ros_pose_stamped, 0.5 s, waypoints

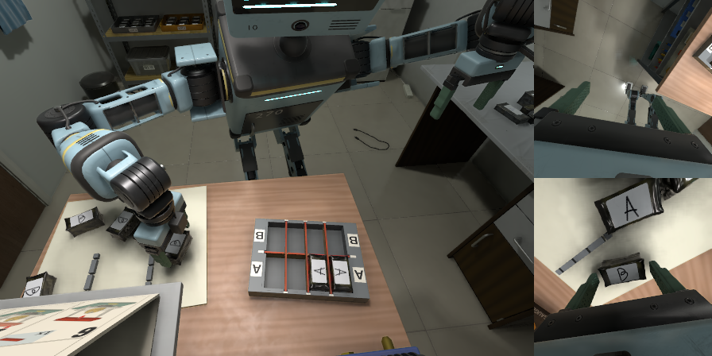R 479 -387 47, 0 0 -100, -88 48 0, 89. L 449 294 248, 0 0 -100, 0 -100 0, 110. Base. Camera 810 -266 595, -63 19 -76, 29 96 0
right_pose: {position: {x: 0.4791, y: -0.3866, z: 0.0473}, orientation: {x: -0.509, y: 0.861, z: 0.000, w: 0.001}}
right_gripper: {position: 0.0886}
left_pose: {position: {x: 0.4488, y: 0.2935, z: 0.2484}, orientation: {x: 1.000, y: 0.000, z: 0.000, w: 0.000}}
left_gripper: {position: 0.1100}
base: {forward: 0.0000, left: 0.0000, turn_left: 0.000}

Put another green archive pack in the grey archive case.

right_pose: {position: {x: 0.4791, y: -0.3866, z: 0.0513}, orientation: {x: -0.509, y: 0.861, z: 0.000, w: 0.001}}
right_gripper: {position: 0.0706}
base: {forward: -0.0001, left: -0.0002, turn_left: 0.000}
